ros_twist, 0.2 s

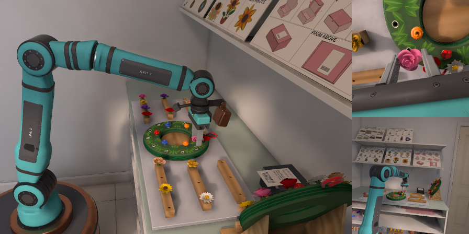R 732 -18 922, 0 0 -100, -25 97 0, 43. Base. Camera 629 -953 1499, 2 89 -46, 100 0 4

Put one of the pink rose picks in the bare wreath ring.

twist: {linear: {x: -0.006, y: -0.003, z: -0.007}, angular: {x: 0.00, y: 0.00, z: 0.00}}
gripper: {position: 0.036}
cmd_vel: {linear: {x: 0.000, y: 0.000}, angular: {z: 0.00}}
